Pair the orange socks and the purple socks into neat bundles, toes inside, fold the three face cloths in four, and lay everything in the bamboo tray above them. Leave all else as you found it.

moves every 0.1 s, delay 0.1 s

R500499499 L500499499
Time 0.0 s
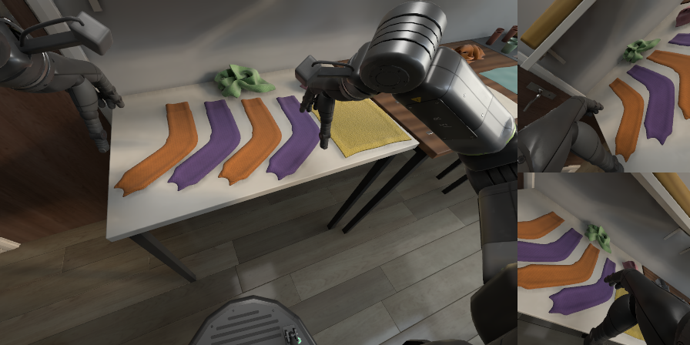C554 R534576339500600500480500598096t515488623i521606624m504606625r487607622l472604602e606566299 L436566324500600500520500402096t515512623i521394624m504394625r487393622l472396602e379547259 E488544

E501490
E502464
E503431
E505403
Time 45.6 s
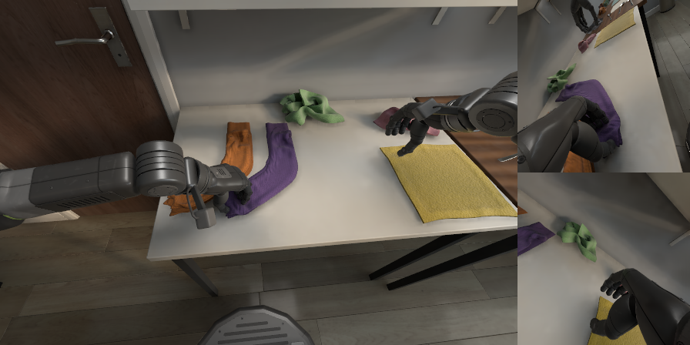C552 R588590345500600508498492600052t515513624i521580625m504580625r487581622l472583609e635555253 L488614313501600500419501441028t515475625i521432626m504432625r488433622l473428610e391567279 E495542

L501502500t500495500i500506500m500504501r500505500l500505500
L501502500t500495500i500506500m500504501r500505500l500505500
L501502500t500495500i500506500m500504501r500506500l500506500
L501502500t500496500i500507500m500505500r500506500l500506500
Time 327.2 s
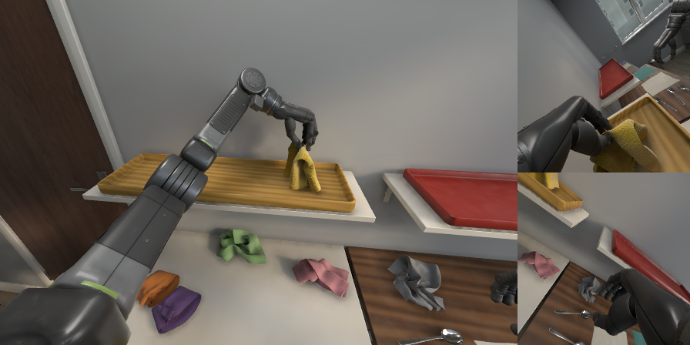C530 R607596297505598517526482595031t515524624i521569625m504569625r487570621l473571610e633570196 L533559388531595498405531505003t514466625i522449626m504447628r488456620l472451609e458559339 E527530

L486503499500500499500
L484504498
L482504498500500499500
L482504498500500499500
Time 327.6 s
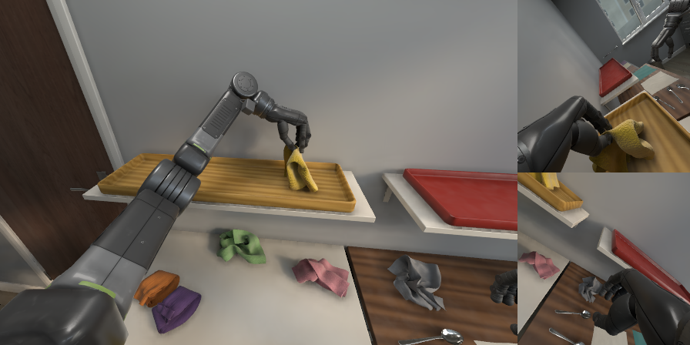C530 R607596297505598517526482595031t515524624i521569625m504569625r487570621l473571610e633570196 L528561388532595498405532505003t514466625i522449626m504447628r488456620l472451609e453563339 E527530

L480503498500500498500e481508499
L480503497e481507499
L480503497499500499500
L481503497499500499500
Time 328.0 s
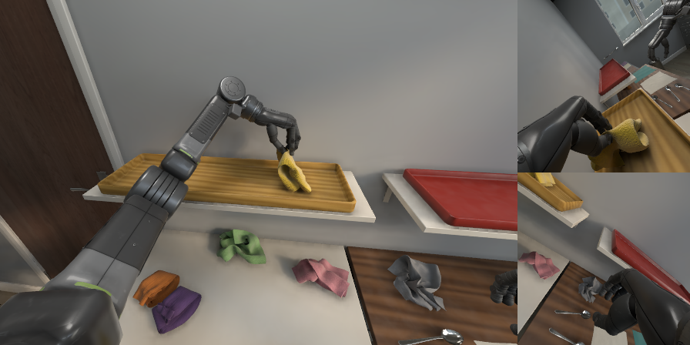C530 R607596297505598517526483595031t515524624i521569625m504569625r487570621l473571610e633570196 L521563388534594498406534505003t514466624i522449626m504447628r488456620l472451609e446566338 E527530

L482501498
L482502497500501499500
L481502497500501499500
L481501497500500498500
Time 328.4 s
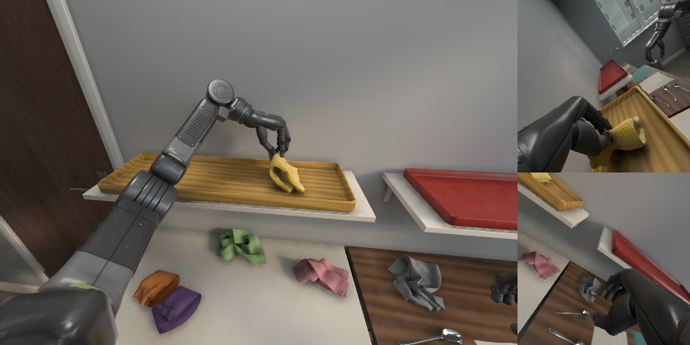C530 R607596297505598517526483595031t515524624i521569625m504569625r487570621l473571610e633570197 L514564387535594498407535505003t514466624i522449626m504447628r488456620l472451609e441568337 E527530

L482501498
L482501498500500499500
L482501498500500499500
L483502498
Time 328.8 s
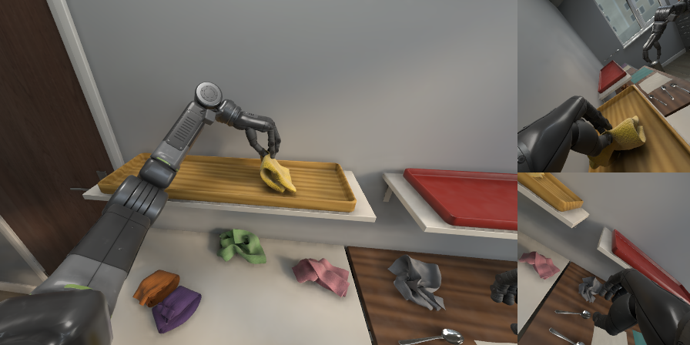C530 R607596297505598517526482595031t515524624i521569625m504569625r487570621l473571610e633570197 L507565386537593498407537505003t514466624i522449626m504447628r488456620l472451609e435571336 E527530

L483502499500500498500
L484502499
L484502500
L485501500500501499500
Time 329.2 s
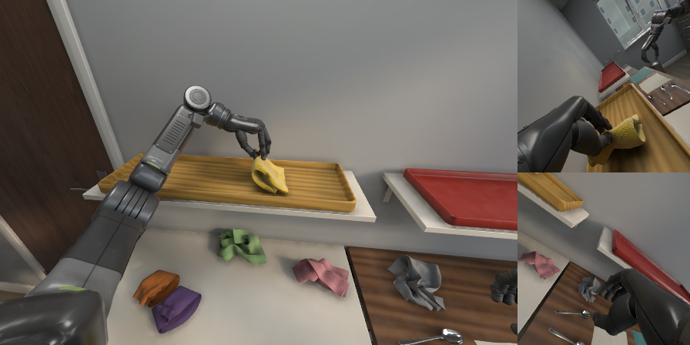C530 R607596297505598517526483595031t515524624i521569625m504569625r487570621l473571610e634570197 L501566387538592498408538505003t514466624i522449626m504447628r488456620l472451609e431572335 E527530

L486502500500500498500
L486502500500500498500
L487501499500500498500
L488501499
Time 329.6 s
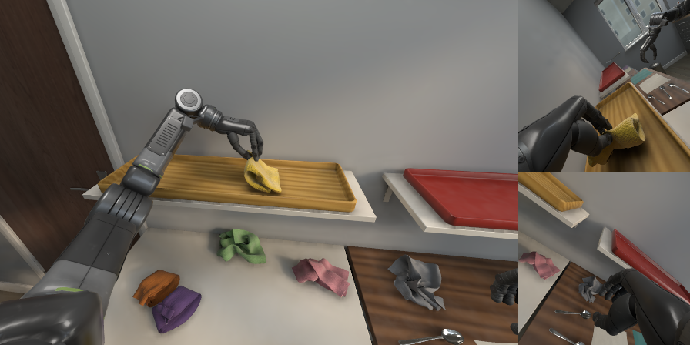C530 R607596297505598517526483595031t515524624i521569625m504569625r487570621l473571610e634570197 L496567387541591498409541505003t515466624i522448626m504447628r488456620l472451609e428574334 E527530

L489501500500500499500
L491501500500500499500
L494500500
hold
